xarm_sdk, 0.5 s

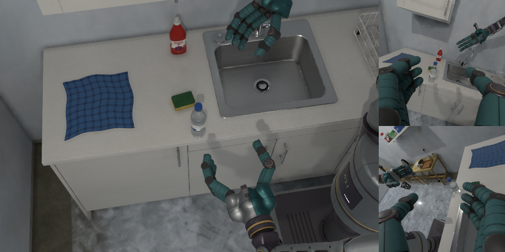R 491 -492 400, 66 54 -52, 30 -82 -48, 134, tips 0 -89 232, 37 73 234, 0 73 234, -37 73 234. L 629 -60 366, 12 -99 -12, -96 -14 24, 136, tips 0 89 232, 37 -75 235, 0 -75 235, -37 -75 235. Camera 842 529 1666, -6 -49 -87, -99 15 -2
right.set_servo_cartesian([490.9, -491.6, 400.0, -137.4, -44.6, -12.9])
right.set_gripper_position(566)
right.move_thumb(0.0, -89.3, 231.7)
right.move_index(36.8, 73.2, 234.3)
right.move_middle(0.0, 73.2, 234.3)
right.move_ring(-36.8, 73.2, 234.3)
left.set_servo_cartesian([629.5, -60.2, 366.0, 117.3, -74.4, -19.6])
left.set_gripper_position(573)
left.move_thumb(0.0, 89.2, 231.9)
left.move_index(36.8, -75.2, 234.7)
left.move_middle(0.0, -75.2, 234.7)
left.move_ring(-36.8, -75.2, 234.7)

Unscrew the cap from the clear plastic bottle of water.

right.set_servo_cartesian([525.9, -451.3, 373.3, -142.8, -19.1, -15.4])
right.set_gripper_position(397)
right.move_thumb(0.0, -68.4, 231.8)
right.move_index(36.9, 50.8, 234.4)
right.move_middle(0.0, 50.8, 234.4)
right.move_ring(-36.9, 50.8, 234.4)
left.set_servo_cartesian([620.4, -112.0, 308.4, 130.2, -75.9, -26.9])
left.set_gripper_position(445)
left.move_thumb(0.0, 69.0, 231.9)
left.move_index(36.9, -63.2, 234.7)
left.move_middle(0.0, -63.2, 234.7)
left.move_ring(-36.9, -63.2, 234.7)
